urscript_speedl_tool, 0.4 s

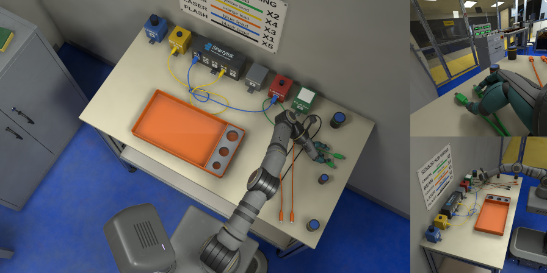R 411 1589 496, 84 54 0, 0 0 -100, 18, tips 13 18 104, 13 60 105, 5 38 66. Base. Camera 1619, -3 94 34, 100 3 0

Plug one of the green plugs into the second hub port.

speedl(in_tool([0.000, 0.000, 0.000, 0.00, 0.00, 0.00]), a=5)
rq_move(198)
set_thumb([0.000, 0.000, 0.000])
set_index([0.000, 0.000, 0.000])
set_middle([0.000, -0.001, -0.004])
set_base([0.000, 0.000, 0.000])
